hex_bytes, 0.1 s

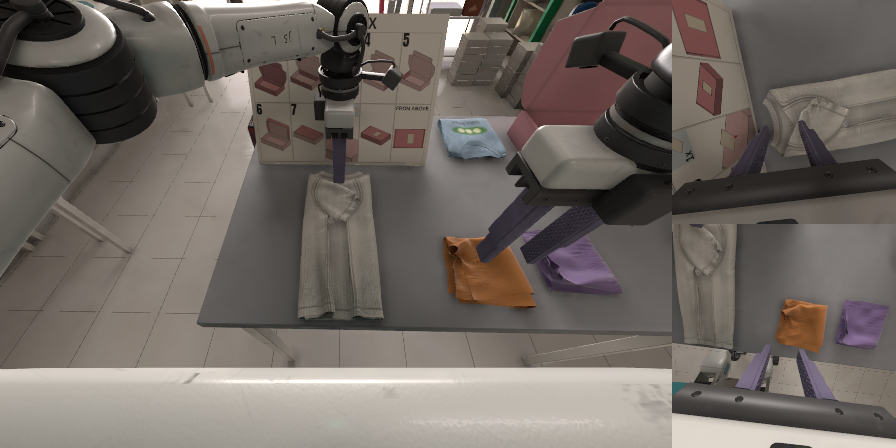R 224 275 150, 0 100 0, 100 0 -3, 48. L 8 373 417, 0 100 -1, -2 -1 -100, 54. Base. Head 0 55. Camera 1219, 0 82 57, 100 0 0

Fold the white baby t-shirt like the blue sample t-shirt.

8008008008008008009F97FF8008407C4801800900800800800800800
